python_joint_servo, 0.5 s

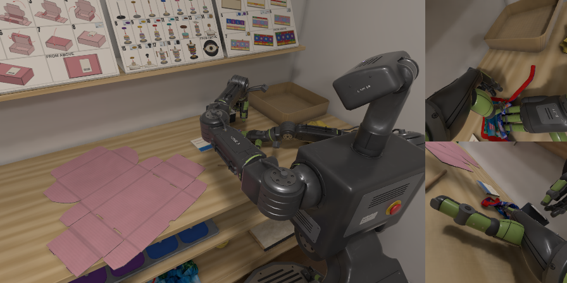R joints 55 34 -70 94 45 -35 20, 563 -25 718, 25 24 -94, 68 65 35, 96, tips 123 7 35, 26 142 100, 4 149 106, -16 138 105, -24 37 55. L joints 91 7 -83 54 81 -62 20, 638 -39 859, -9 -6 -99, -86 51 5, 24, tips 15 -22 124, 26 -62 128, 4 -59 125, -10 -41 67, -21 -40 61. Torso joints 265. Base. Camera -291 546 1466, 75 -34 -57, -40 -91 2
right.servo_j([0.959, 0.586, -1.218, 1.639, 0.783, -0.615, 0.345])
right.gripper.move(0.096)
right.move_thumb(0.123, 0.007, 0.035)
right.move_index(0.026, 0.142, 0.100)
right.move_middle(0.004, 0.149, 0.106)
right.move_ring(-0.016, 0.138, 0.105)
right.move_little(-0.024, 0.037, 0.055)
left.servo_j([1.581, 0.125, -1.450, 0.949, 1.410, -1.075, 0.346])
left.gripper.move(0.024)
left.move_thumb(0.015, -0.022, 0.124)
left.move_index(0.026, -0.062, 0.128)
left.move_middle(0.004, -0.059, 0.125)
left.move_ring(-0.010, -0.041, 0.067)
left.move_little(-0.021, -0.040, 0.061)
torso.move(0.265)
base.move(0.000, 0.000, 0.000)

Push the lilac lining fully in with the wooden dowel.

right.move_index(0.026, 0.144, 0.097)
right.move_middle(0.004, 0.149, 0.105)
right.move_ring(-0.016, 0.137, 0.105)
left.gripper.move(0.083)
left.move_thumb(0.015, 0.009, 0.123)
left.move_index(0.021, -0.085, 0.129)
left.move_middle(0.005, -0.098, 0.130)
left.move_ring(-0.012, -0.047, 0.087)
left.move_little(-0.022, -0.044, 0.077)
